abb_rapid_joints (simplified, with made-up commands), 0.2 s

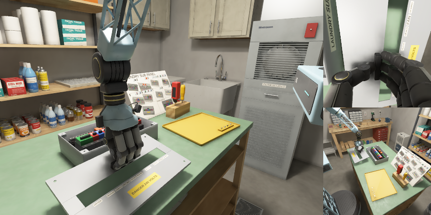R joints -53 56 -37 109 56 40 168, 609 256 98, -7 1 -100, -99 16 7, 7, tips 0 -15 173, 30 16 178, 0 16 178, -30 15 179. Torso joints 705. Camera 252 626 424, 47 -82 -31, -86 -50 1
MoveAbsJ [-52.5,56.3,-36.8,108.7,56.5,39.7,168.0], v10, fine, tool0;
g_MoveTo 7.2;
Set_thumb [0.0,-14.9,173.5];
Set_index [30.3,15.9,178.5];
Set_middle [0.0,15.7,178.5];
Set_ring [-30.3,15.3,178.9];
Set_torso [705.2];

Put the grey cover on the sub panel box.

MoveAbsJ [-52.7,54.3,-39.0,108.3,53.7,42.9,169.2], v150, fine, tool0;
g_MoveTo 0.0;
Set_thumb [0.0,12.4,159.1];
Set_index [30.3,-4.3,169.2];
Set_middle [0.0,-4.6,169.2];
Set_ring [-30.3,-5.3,169.3];
